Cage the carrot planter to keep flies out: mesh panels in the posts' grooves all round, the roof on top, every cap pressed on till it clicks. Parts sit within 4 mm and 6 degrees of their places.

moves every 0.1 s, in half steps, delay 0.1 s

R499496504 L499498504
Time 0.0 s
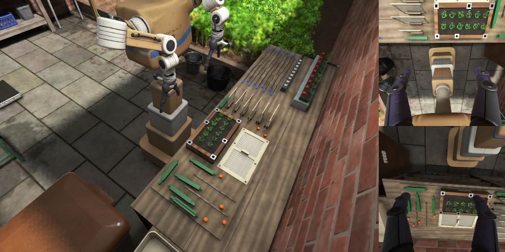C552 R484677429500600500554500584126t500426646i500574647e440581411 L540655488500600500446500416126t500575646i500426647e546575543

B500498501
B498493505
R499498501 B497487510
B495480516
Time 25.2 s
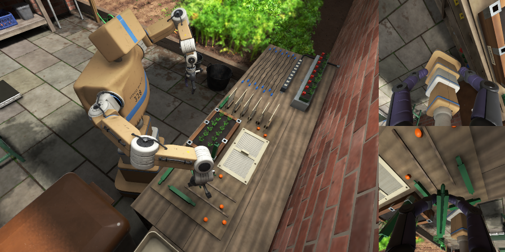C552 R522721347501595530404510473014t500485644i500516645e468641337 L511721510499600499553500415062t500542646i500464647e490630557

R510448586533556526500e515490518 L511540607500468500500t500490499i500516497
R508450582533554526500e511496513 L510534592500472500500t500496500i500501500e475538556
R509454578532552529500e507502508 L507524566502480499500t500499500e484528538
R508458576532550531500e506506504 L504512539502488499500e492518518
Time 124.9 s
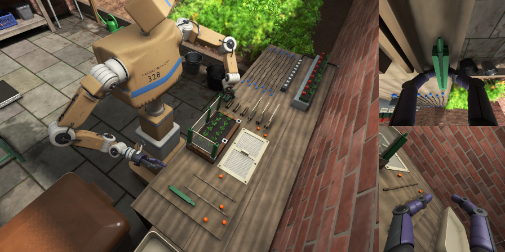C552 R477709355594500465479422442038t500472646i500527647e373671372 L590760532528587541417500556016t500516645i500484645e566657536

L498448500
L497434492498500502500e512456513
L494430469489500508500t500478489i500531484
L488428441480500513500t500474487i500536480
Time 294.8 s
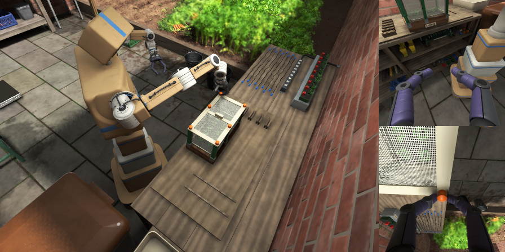C552 R561709484520594528418501557015t500484646i500515646e500642429 L455732563537551423410500456038t500528646i500473646e392673583

Rt500496500i500505500
hold
Rt500497500
Rt500498500
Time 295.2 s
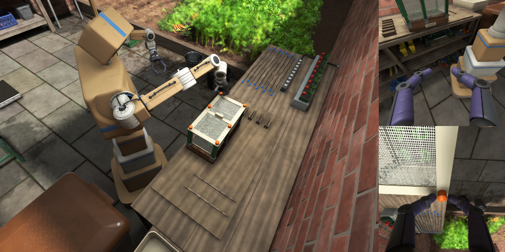C552 R561709484520594528418501557025t500479646i500521646e500642429 L455732563537551423410500456038t500528646i500473646e392673583

Rt500498500i500501500
Ri500501500
Rt500499500
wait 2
R495486493
R495472493t500503500i500497500
R492470491t500504500i500496500
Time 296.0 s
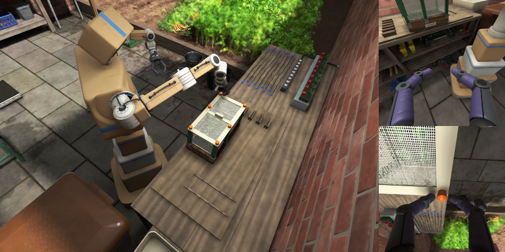C552 R561707484520594528418501557027t500478646i500521646e499640429 L455732563537551423410500456038t500528646i500473646e392673583

R490476490t500504500
R492484489t500504500i500496500
Rt500504500i500496500
Rt500504500i500496500
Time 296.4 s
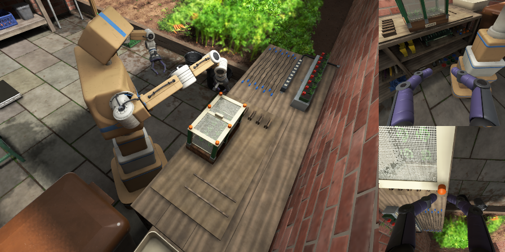C552 R560703484520594528418501557017t500483646i500517646e499638428 L455732563537551423410500456038t500528646i500473646e392673583

Rt500504500i500496500
Rt500504500i500496500
Rt500504500i500496500
Rt500504500i500496500
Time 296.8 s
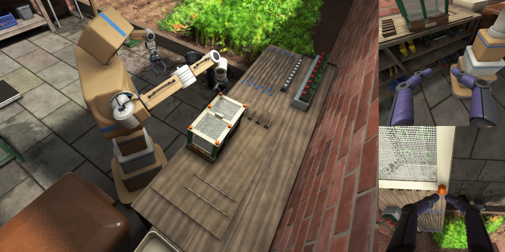C552 R560703484520594528418501557008t500488646i500513646e499638428 L455732563537551423410500456038t500528646i500473646e392673583

Rt500504500i500496500
R495502495t500504500i500496500
R495508495t500504500i500496500
R495514495t500503500i500496500
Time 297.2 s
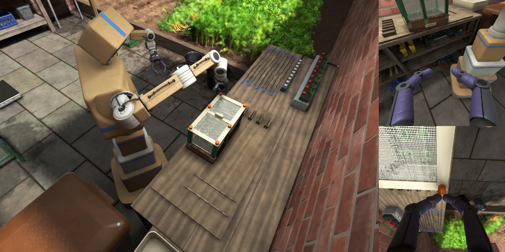C552 R560704484520594528418501557000t500492646i500509646e499638428 L455732563537551423410500456038t500528646i500473646e392673583

R495516493t500507497i500489495
R495520493t500508496i500488494
R495524493t500506497i500491496
R497524494
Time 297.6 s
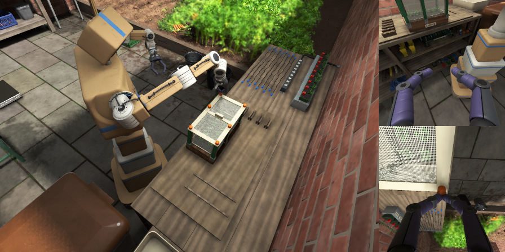C552 R560705484521594528418501557000t500493646i500508646e500639427 L455732563538551423410500456038t500528646i500473646e392673583

hold
R495512495
R495498493
R495488495t500503499i500494498
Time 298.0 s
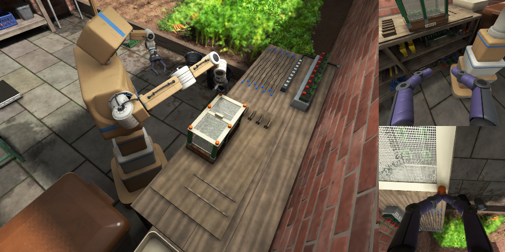C552 R560705484521594528418501557000t500493646i500508646e500639428 L455732563537551423410500456038t500528646i500473646e392673583

R495478495t500497500i500501499
R493480495t500490501i500508501
R493488493i500509501
Rt500493500
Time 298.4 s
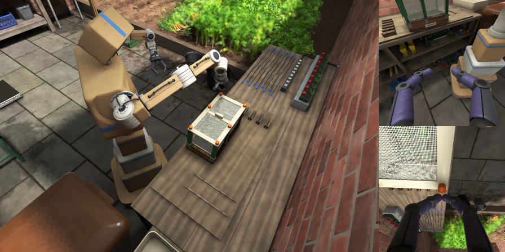C552 R560702484520594528418501557006t500488646i500511646e499637428 L455732563537551423410500456038t500528646i500473646e392673583

hold
hold
hold
R495486495t500491500i500509500
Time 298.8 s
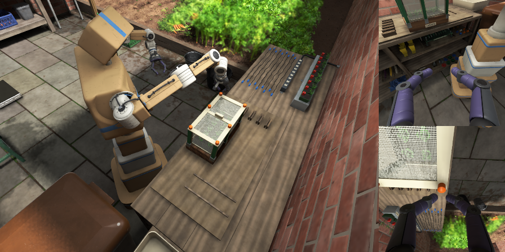C552 R560702484520594528418501557016t500483646i500516647e499637428 L455732563537551423410500456038t500528646i500473646e392673583

R495470493t500483501i500517500
R486446492t500485500
R477430488
R462426485
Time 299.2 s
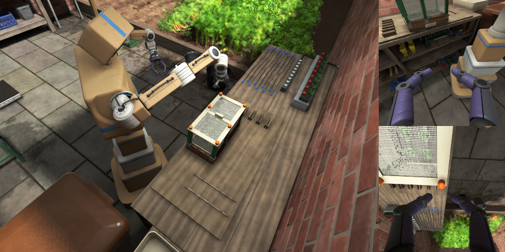C552 R559694484521594528418501557045t500468646i500530647e497631428 L455732563537551423410500456038t500528646i500473646e392673583

R448430482t500499500
R437436480
R437448480500500500500
R450464481
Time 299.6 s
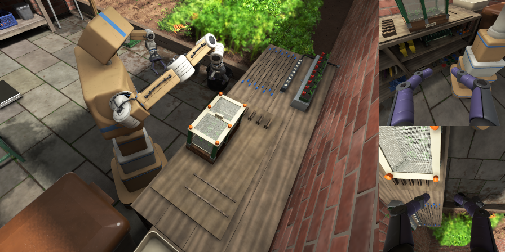C552 R549680481521594528418501557049t500467646i500533647e496618417 L455732563537551423410500456038t500528646i500473646e392673583

R465476486
R482488491
hold
hold
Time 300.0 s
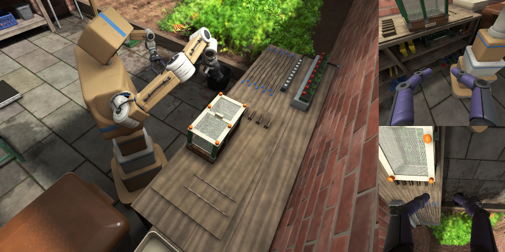C552 R543676480521594528418501557050t500467646i500533647e496615414 L455732563537551423410500456038t500528646i500473646e392673583

hold
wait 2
R497500494
R496502491
hold
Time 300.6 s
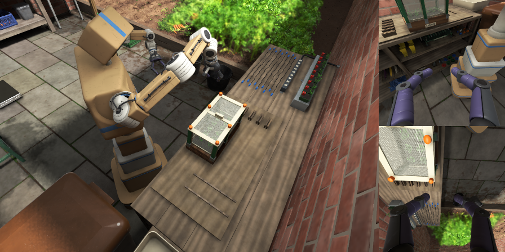C552 R543676479521594528418501557050t500467646i500533647e497615413 L455732563537551423410500456038t500528646i500473646e392673583

hold
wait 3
R497498494
hold
hold
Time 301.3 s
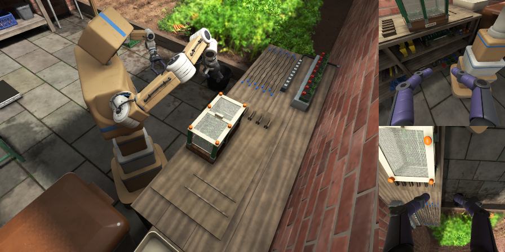C552 R543676479521594528418501557050t500467646i500533647e497615413 L455732563537551423410500456038t500528646i500473646e392673583

hold
hold
hold
hold
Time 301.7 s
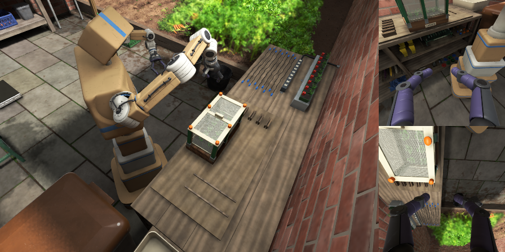C552 R543676479521594528418501557050t500467646i500533647e497615413 L455732563537551423410500456038t500528646i500473646e392673583

hold
hold
hold
hold
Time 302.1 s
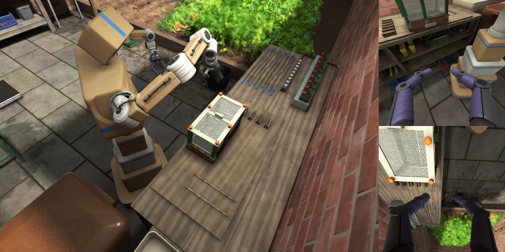C552 R543676479521594528418501557050t500467646i500533647e497615413 L455732563537551423410500456038t500528646i500473646e392673583

done
